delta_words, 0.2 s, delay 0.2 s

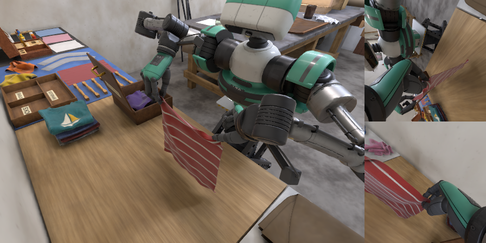R -68 356 554, 4 100 -8, -65 -4 -76, 0, tips 14 46 122, 21 56 125, 2 48 121, -10 43 56, -22 42 51. L 93 364 378, -62 71 34, -64 -21 -74, 0, tips 7 -45 122, 17 -48 124, 6 -45 63, -10 -43 56, -22 -42 51. Base. Camera 641, 0 63 78, 100 0 0

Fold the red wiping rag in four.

R right 1 down 2t505525486i499483492m503492495r500500500l500500500 L right 1 down 2 away 1t509492498i501507497m500501501r500500500l501501501 B500500500
